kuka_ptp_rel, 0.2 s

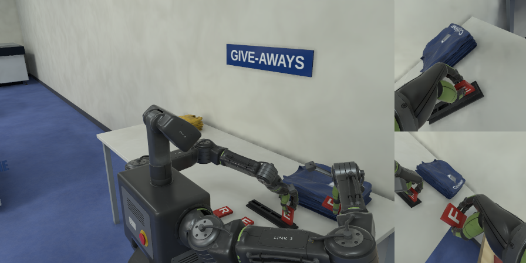R joints 120 63 -108 104 92 -53 28, 530 -250 230, 8 14 -99, 94 30 12, 45, tips 15 19 124, 24 78 125, 6 78 125, -10 43 56, -22 41 51. L joints 88 14 -94 89 50 -76 83, 559 -25 78, 3 -4 -100, -100 -2 -3, 6, tips 14 -37 123, 23 -58 124, 5 -58 124, -10 -43 56, -22 -41 51. Torso joints 344. Base. Camera -341 -766 828, 51 79 -34, 83 -55 -3

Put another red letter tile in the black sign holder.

R: GRIP(29.8)
L: PTP_REL {A1 -0.28, A2 0.56, A3 0.15, A4 0.42, A5 -0.20, A6 0.52, A7 0.18}
L: GRIP(0.0)
